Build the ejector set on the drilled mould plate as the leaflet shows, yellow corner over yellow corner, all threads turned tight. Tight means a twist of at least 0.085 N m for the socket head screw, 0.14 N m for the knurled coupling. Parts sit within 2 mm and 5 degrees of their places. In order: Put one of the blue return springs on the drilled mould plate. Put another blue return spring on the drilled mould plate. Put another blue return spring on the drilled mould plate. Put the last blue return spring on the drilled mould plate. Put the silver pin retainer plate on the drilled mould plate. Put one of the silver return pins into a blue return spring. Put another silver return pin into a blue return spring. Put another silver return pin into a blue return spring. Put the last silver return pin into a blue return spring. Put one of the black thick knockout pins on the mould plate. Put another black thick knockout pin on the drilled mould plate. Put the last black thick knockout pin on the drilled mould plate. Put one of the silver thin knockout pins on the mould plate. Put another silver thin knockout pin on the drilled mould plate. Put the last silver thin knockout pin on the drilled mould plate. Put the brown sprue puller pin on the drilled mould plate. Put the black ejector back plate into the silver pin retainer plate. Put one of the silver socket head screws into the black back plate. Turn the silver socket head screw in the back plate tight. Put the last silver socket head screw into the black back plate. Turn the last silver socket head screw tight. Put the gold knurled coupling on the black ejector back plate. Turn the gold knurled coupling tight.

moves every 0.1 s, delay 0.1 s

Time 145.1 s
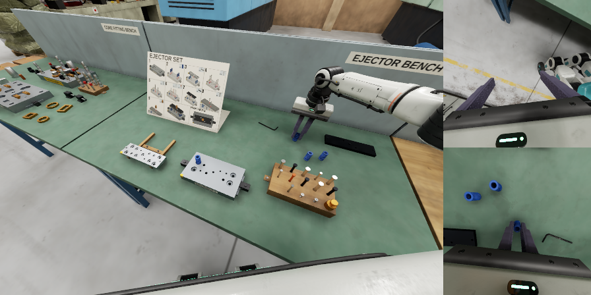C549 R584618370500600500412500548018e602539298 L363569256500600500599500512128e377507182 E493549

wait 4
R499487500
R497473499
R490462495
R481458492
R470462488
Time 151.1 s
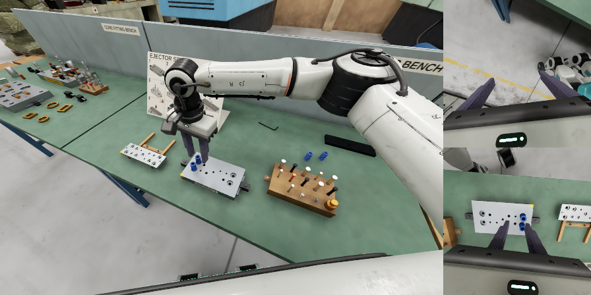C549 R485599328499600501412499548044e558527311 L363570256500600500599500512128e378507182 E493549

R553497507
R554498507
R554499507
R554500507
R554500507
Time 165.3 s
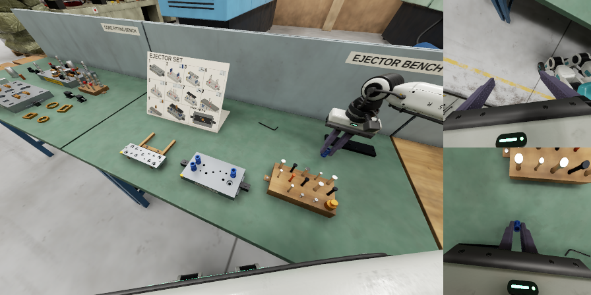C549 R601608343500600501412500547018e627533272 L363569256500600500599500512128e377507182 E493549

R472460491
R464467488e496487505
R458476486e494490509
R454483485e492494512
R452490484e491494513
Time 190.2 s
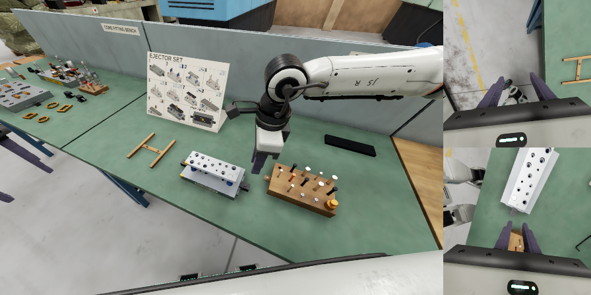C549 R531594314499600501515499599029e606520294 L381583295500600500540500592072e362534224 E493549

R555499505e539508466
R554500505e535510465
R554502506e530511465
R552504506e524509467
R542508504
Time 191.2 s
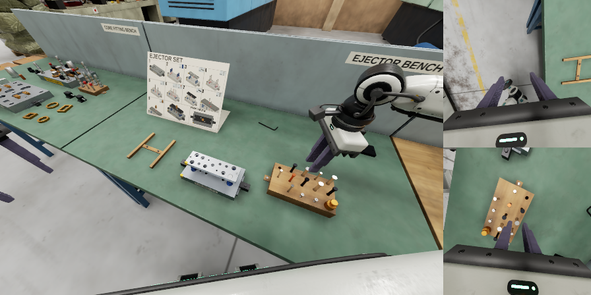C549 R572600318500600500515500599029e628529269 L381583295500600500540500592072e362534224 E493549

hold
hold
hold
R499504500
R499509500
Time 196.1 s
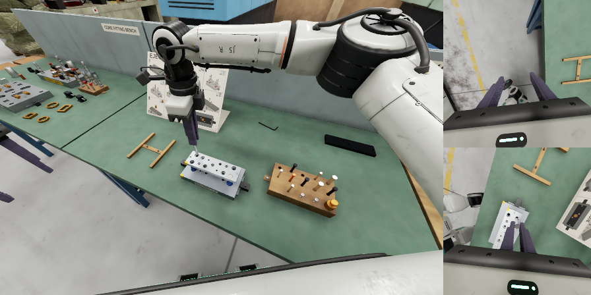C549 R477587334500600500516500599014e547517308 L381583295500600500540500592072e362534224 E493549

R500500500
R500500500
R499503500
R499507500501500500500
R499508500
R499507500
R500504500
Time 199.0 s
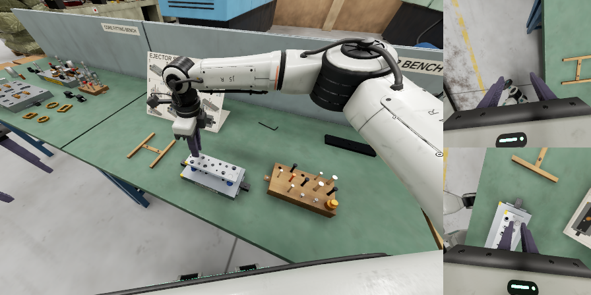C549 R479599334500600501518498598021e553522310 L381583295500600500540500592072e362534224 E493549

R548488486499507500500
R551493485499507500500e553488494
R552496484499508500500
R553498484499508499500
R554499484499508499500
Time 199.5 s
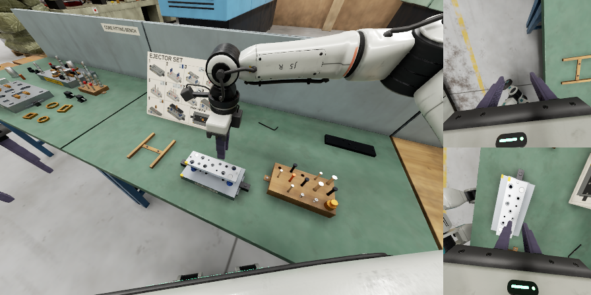C549 R506593326500600501531499595029e581516306 L381583295500600500540500592072e362534224 E493549

R554500484499508500500
R553501484499508500500
R553501484499507499500
R554501485499507499500
R554500485499508499500e544506463
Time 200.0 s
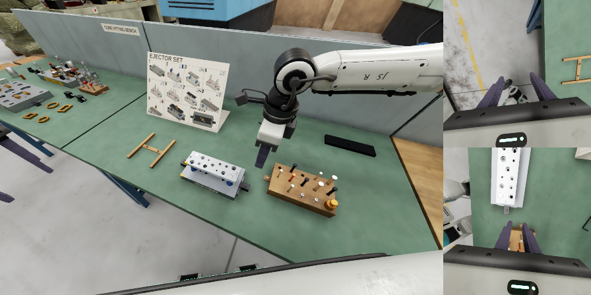C549 R535593317500600501545499589029e610519291 L381583295500600500540500592072e362534224 E493549

R553501484499508499500e541507459
R552502484499508499500
R553503484499508500500
R552504485499507500500
R543508487499506499500
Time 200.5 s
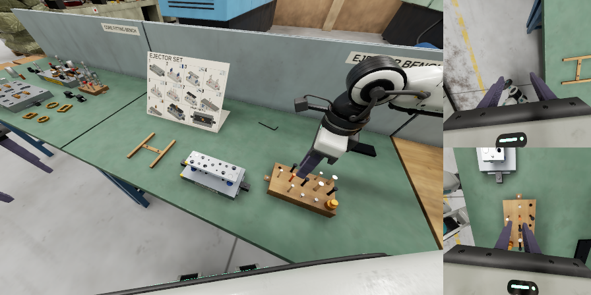C549 R565594308499600500558500582029e630527264 L381583295500600500540500592072e362534224 E493549

R532511491500505499500
R518512495500503499500
R506512499
R500509500
R500505501
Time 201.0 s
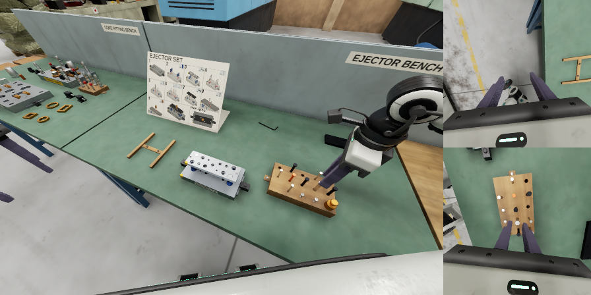C549 R576600305500600500563500578029e634532255 L381583295500600500540500592072e362534224 E493549

hold
hold
hold
R499505500
R500509501
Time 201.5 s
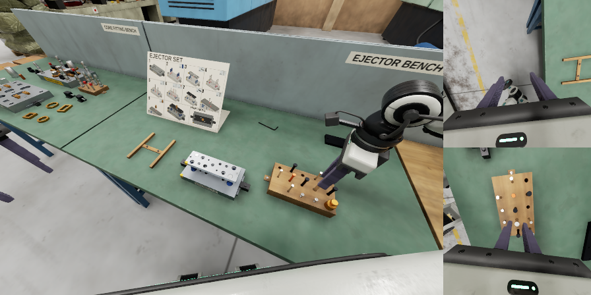C549 R576602305500600500563500578029e634532256 L381583295500600500540500592072e362534224 E493549

R500509501
R500506500
R500503500
hold
R500500500
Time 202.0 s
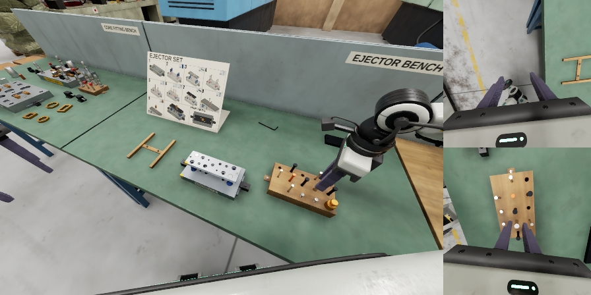C549 R576604305500600500563500578029e634532256 L381583295500600500540500592072e362534224 E493549

R500500500500500500471
hold
hold
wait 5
R500490500
R500480500
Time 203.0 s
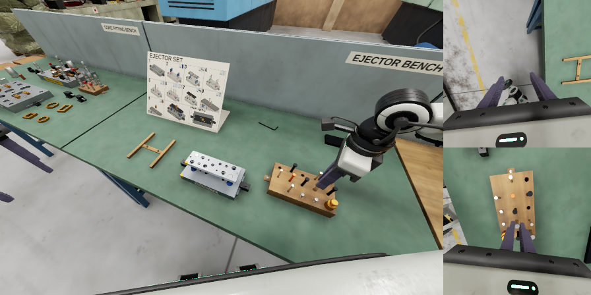C549 R576604305500600500563500578014e634532256 L381583295500600500540500592072e362534224 E493549

R500474500
R500472499
R499468500
R496466501
R485473503e493483516
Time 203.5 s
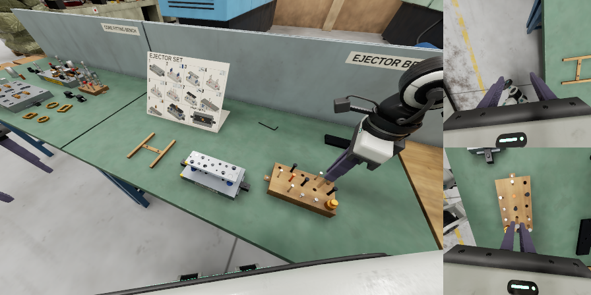C549 R576588305500600500563500578014e633529257 L381583295500600500540500592072e362534224 E493549

R473482506e487479527
R462489509
R454494510
R450496511
R450497511
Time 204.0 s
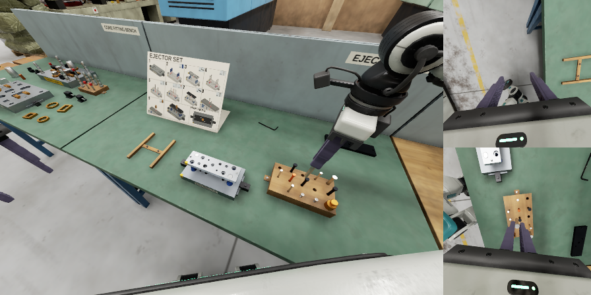C549 R557580309501600500563500578014e621518277 L381583295500600500540500592072e362534224 E493549

R451498511e464483536
R451499511e461484533
R451501511e460488530
R451502511e457491528
R451502511
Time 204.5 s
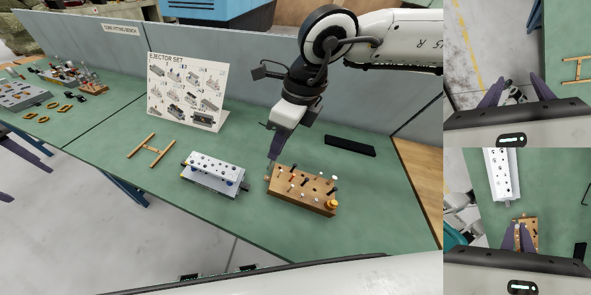C549 R530580315501600500563500578014e599510296 L381583295500600500540500592072e362534224 E493549

R453504511
R464509508
R476511506
R488511503
R497509501
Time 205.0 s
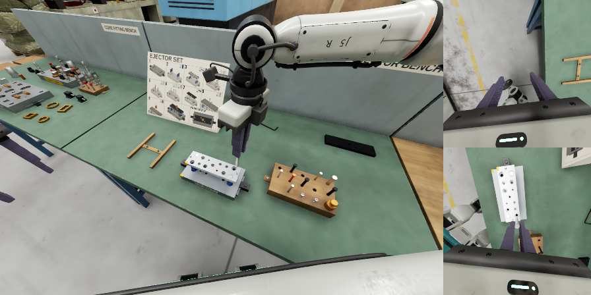C549 R510584320500600500563500578014e583511304 L381583295500600500540500592072e362534224 E493549

R501507500
R501504500
hold
hold
hold
R500504501501500499500
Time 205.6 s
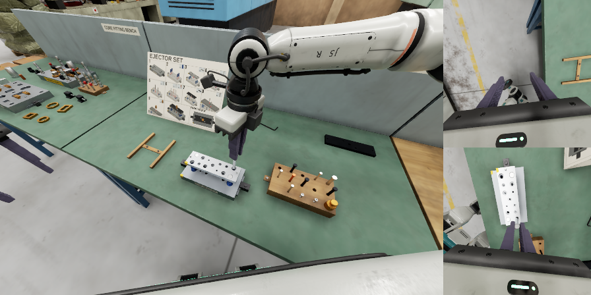C549 R510587320500600500563500578014e583512304 L381583295500600500540500592072e362534224 E493549

R500507501502500499500
R500508500
R500507500
R500504500
hold
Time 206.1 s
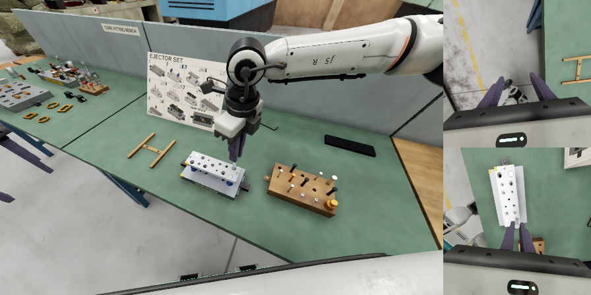C549 R510590320501600502563498578014e582513304 L381583295500600500540500592072e362534224 E493549

hold
R500508500
R500516500
R500519499
R500519500
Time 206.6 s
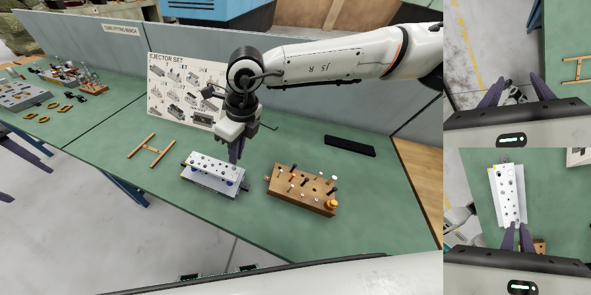C549 R510595320501600502563498578014e582516305 L381583295500600500540500592072e362534224 E493549

R500519500e497505502
R500517500
R500513500
R500510500500500500510
R500505500500500500507
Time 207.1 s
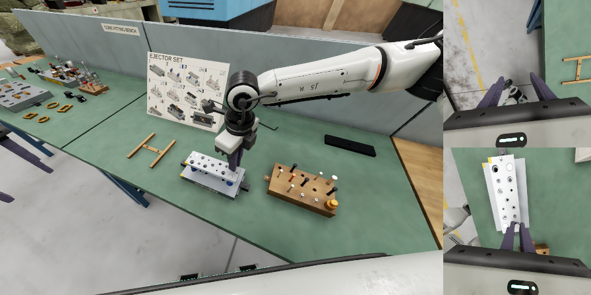C549 R510604320501600502563498578014e581519306 L381583295500600500540500592072e362534224 E493549

hold
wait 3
R500500500
hold
hold
R502490500500500500508
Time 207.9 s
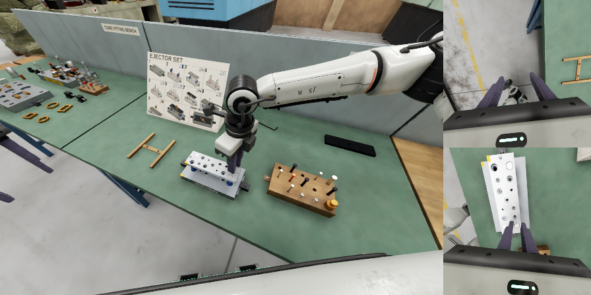C549 R510605320501600502563498578021e581519306 L381583295500600500540500592072e362534224 E493549

R506480500
R519478498
R533482496
R543487495
R548492494
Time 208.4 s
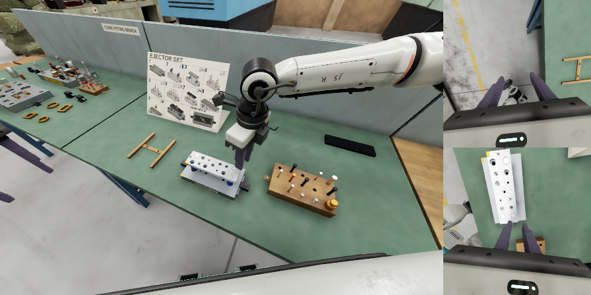C549 R520596319500600502563498578029e595515300 L381583295500600500540500592072e362534224 E493549

R550496494499500500500
R551497494e541504469
R550498494
R550499494
R551501493499500499500
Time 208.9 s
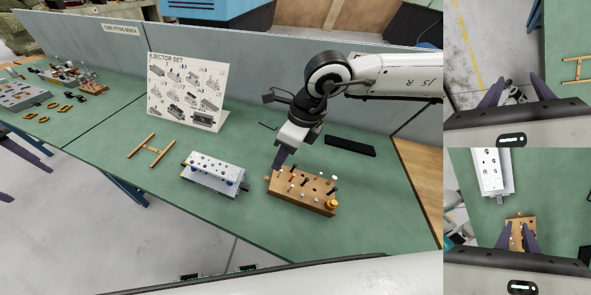C549 R548593315500600502563499578029e619520281 L381583295500600500540500592072e362534224 E493549

R550501493
R550500494499500499500
R550501494
R549503495
R546506495
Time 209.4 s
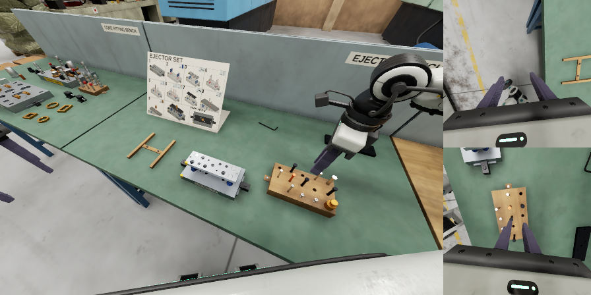C549 R576594312500600501563500578029e633529258 L381583295500600500540500592072e362534224 E493549

R535510496
R523512497
R511512499
R503510500
R500506500
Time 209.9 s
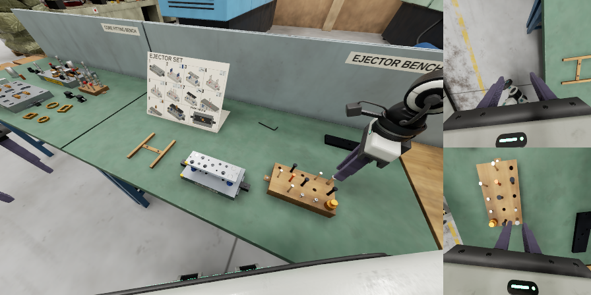C549 R590599310500600500563500578029e635533250 L381583295500600500540500592072e362534224 E493549

R499504500500500500500
hold
hold
hold
R499505501
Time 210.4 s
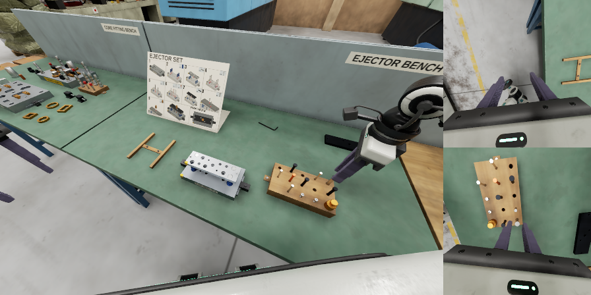C549 R590601310500600500563500578029e635533250 L381583295500600500540500592072e362534224 E493549

R499509501
R499508501
R499506500
hold
hold
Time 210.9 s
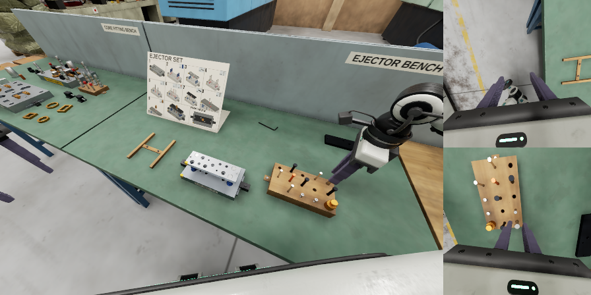C549 R589605310500600500563500578029e635534251 L381583295500600500540500592072e362534224 E493549

hold
R500500500499500500471
hold
R500500500500500500500
hold
hold
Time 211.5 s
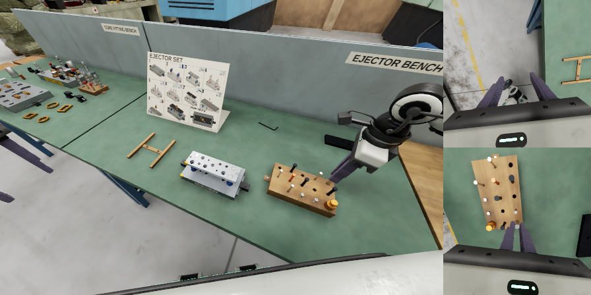C549 R589605310500600500563500578014e635534251 L381583295500600500540500592072e362534224 E493549

hold
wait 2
R500489500
R500478500
R500470500
R500466500
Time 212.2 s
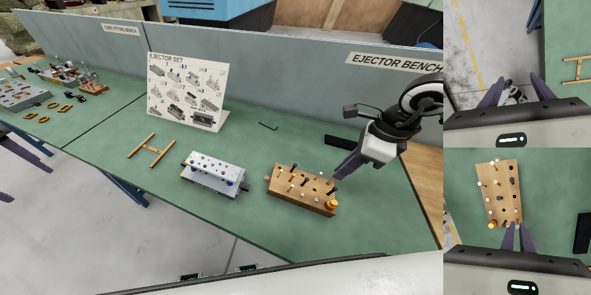C549 R589596310500600500563500578014e635533251 L381583295500600500540500592072e362534224 E493549

R498464501
R493466501
R477476503e494485518
R461486505e489478529
R451492507
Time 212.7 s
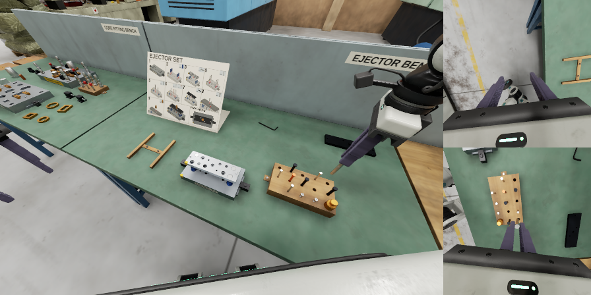C549 R580581312500600500563500578014e632526259 L381583295500600500540500592072e362534224 E493549

R447496507
R446498508
R445499508e470480539
R445500508e466480537
R445499508e464483535
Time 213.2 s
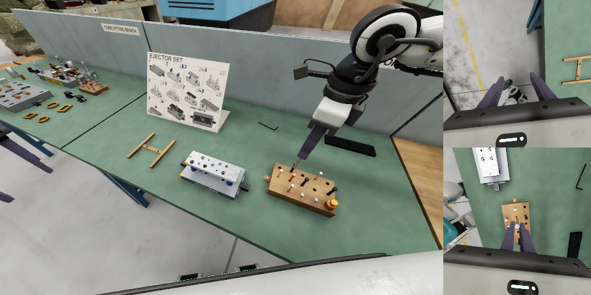C549 R550580316501600499563500578014e616514282 L381583295500600500540500592072e362534224 E493549

R445499508e460487534
R445500507e458489531
R445500508e455490527
R446500508
R446500508
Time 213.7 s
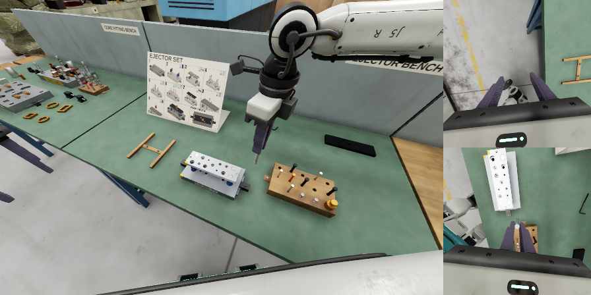C549 R520579320501600499563500578014e591507299 L381583295500600500540500592072e362534224 E493549

R446500508
R446501508
R445501508
R446502508
R448504508
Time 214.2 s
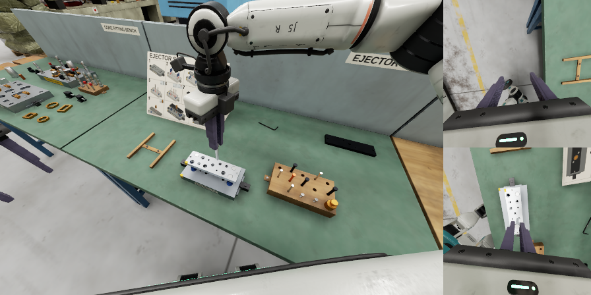C549 R489580324501600499563500578014e561508306 L381583295500600500540500592072e362534224 E493549

R455506507e456504499
R464509506
R480510504
R494511502
R500508501
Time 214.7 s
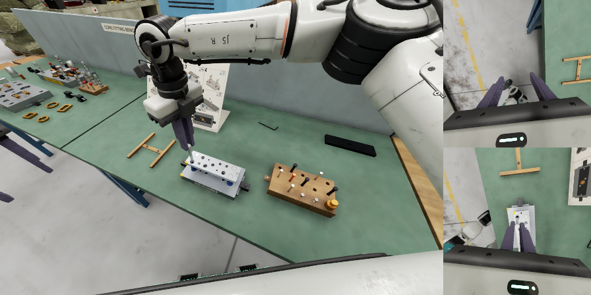C549 R473585326500600500563500578014e545511306 L381583295500600500540500592072e362534224 E493549

R501505501
hold
hold
R500500500
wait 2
R499504500500500501500
R499507500499500501500
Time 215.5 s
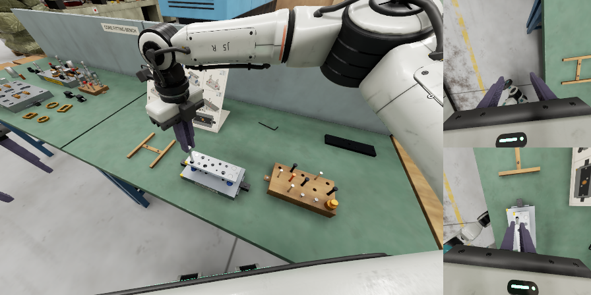C549 R473587327500600500563500578014e546513307 L381583295500600500540500592072e362534224 E493549

R500508500499500501500
R500507500
R500504500
hold
hold
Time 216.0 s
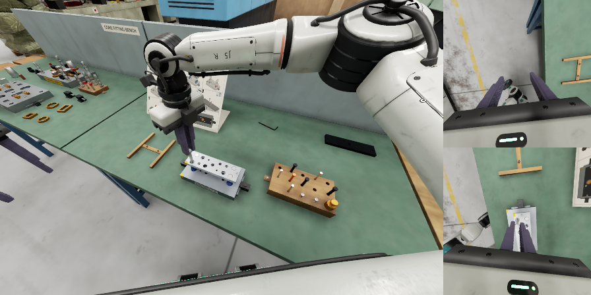C549 R473590327499600499563502578014e546514307 L381583295500600500540500592072e362534224 E493549

R500508500
R500516500
R500519501
R500519500
R500519500
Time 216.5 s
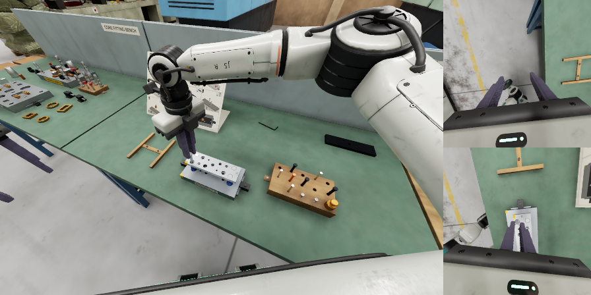C549 R473597327499600499563502578014e546518308 L381583295500600500540500592072e362534224 E493549

R500518500
R500514500
R500509500500500500510
R500505500500500500507
hold
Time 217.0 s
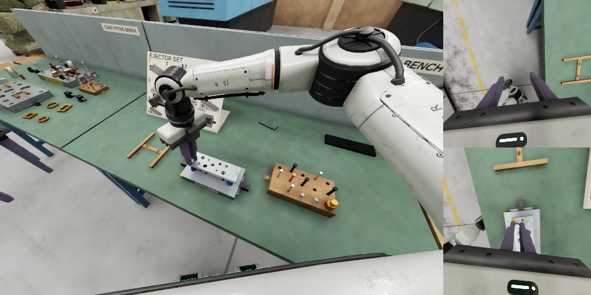C549 R473604327499600499563502578014e545522309 L381583295500600500540500592072e362534224 E493549

hold
hold
hold
hold
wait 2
R502489500500500500506
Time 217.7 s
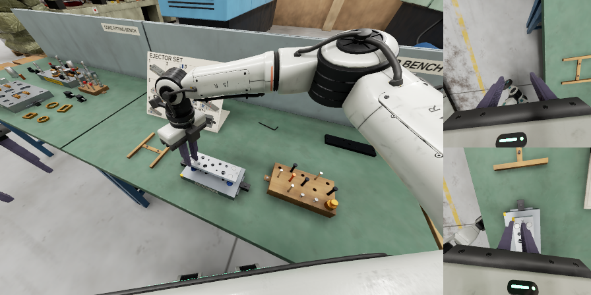C549 R473605327499600499563502578021e545522309 L381583295500600500540500592072e362534224 E493549

R507478500500499500500
R522477499500497500500
R538482498500496500500
R549488497500496499500
R553492497500496499500
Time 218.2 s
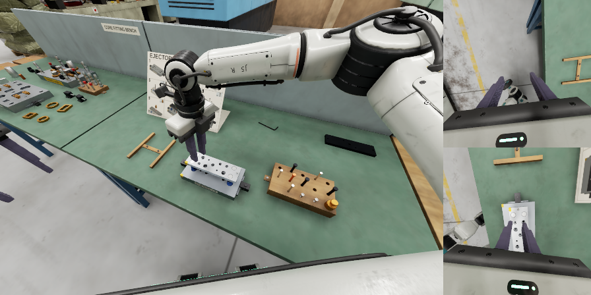C549 R485595326499600500559501581027e561515308 L381583295500600500540500592072e362534224 E493549

R554495497499496499500
R554498497499496499500e549496490
R555500498500496499500e549497486
R554500498500495499500e549500483
R554500497499495499500e547503480
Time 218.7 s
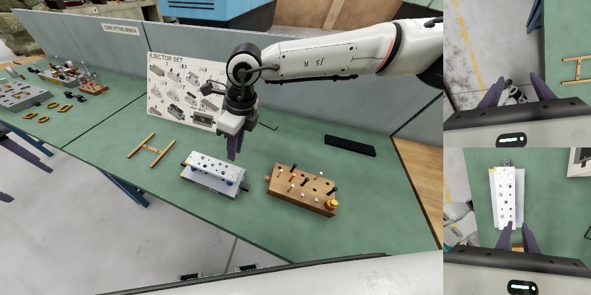C549 R515593325499600500553500585027e590513302 L381583295500600500540500592072e362534224 E493549

R554500498499496499500e545504477
R554501498500496499500e543506474
R554501497500496499500e542508471
R554502497500496499500e538509469
R552505498500496499500
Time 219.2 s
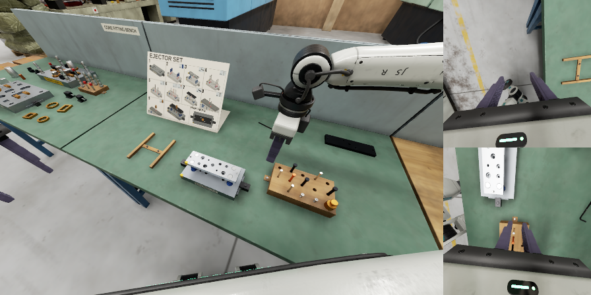C549 R545594323499600500545500589027e614518286 L381583295500600500540500592072e362534224 E493549

R542509498500496499500
R530511499500497499500
R516512499
R505512500
R500508500
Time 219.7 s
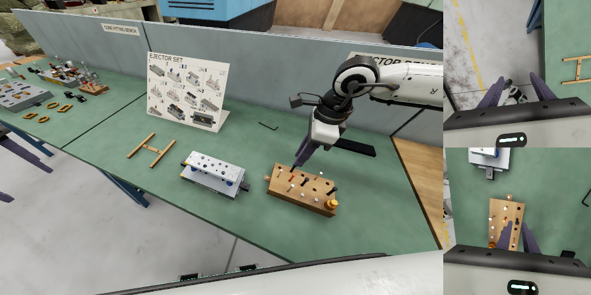C549 R562599322500600500540500592027e622523277 L381583295500600500540500592072e362534224 E493549

R500504501
hold
R500501500
hold
hold
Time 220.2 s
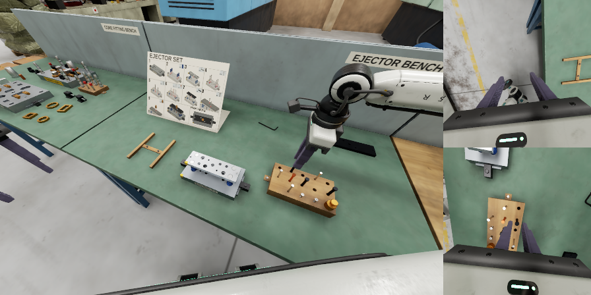C549 R562601322500600500541500591027e622523278 L381583295500600500540500592072e362534224 E493549

R499505500
R499509500
R500509500
R500506500
hold
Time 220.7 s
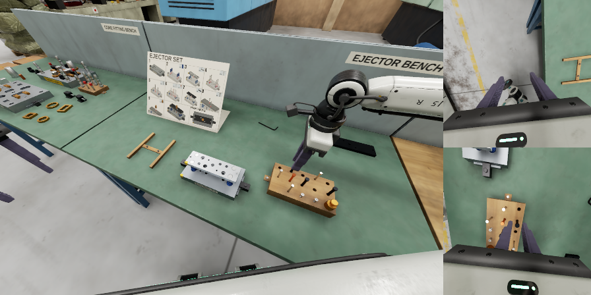C549 R562604322500600500541500591027e622524278 L381583295500600500540500592072e362534224 E493549

hold
R500500500500500500473
hold
hold
hold
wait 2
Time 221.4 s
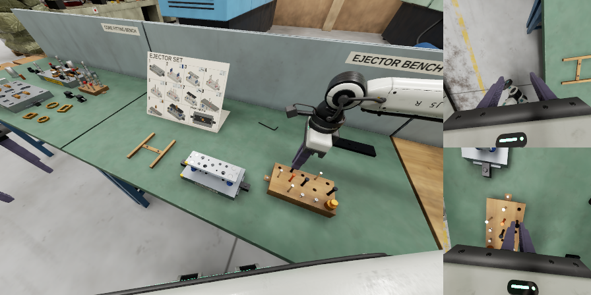C549 R562604322500600500541500591011e622524278 L381583295500600500540500592072e362534224 E493549

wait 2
R500490500
R500480500
R500474500
R500471500
R496469500e497487500
